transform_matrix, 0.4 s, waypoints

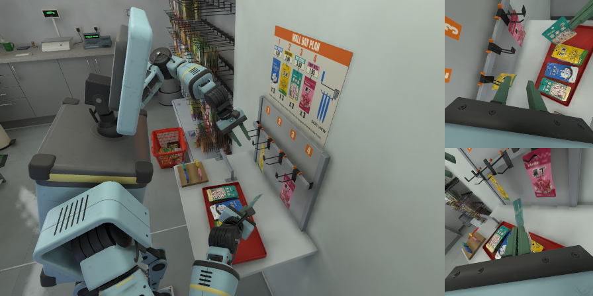R 454 -108 974, 62 68 -39, 62 -73 -27, 2. L 522 112 1126, 45 -32 -84, -89 -6 -45, 34. Base. Camera 207 -622 1674, 24 77 -59, 96 -29 0
right matrix: 0.474 0.623 0.623 0.454 0.075 -0.733 0.676 -0.108 0.877 -0.273 -0.394 0.974; gripper: 0.002
left matrix: -0.090 -0.890 0.447 0.522 -0.947 -0.063 -0.316 0.112 0.310 -0.452 -0.837 1.126; gripper: 0.034
base: 0.000 0.000 0.000

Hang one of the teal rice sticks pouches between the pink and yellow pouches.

right matrix: 0.267 0.700 0.662 0.453 -0.007 -0.686 0.728 -0.077 0.964 -0.199 -0.178 0.993; gripper: 0.000
left matrix: -0.183 -0.877 0.444 0.487 -0.937 0.020 -0.348 0.075 0.296 -0.480 -0.826 1.116; gripper: 0.050
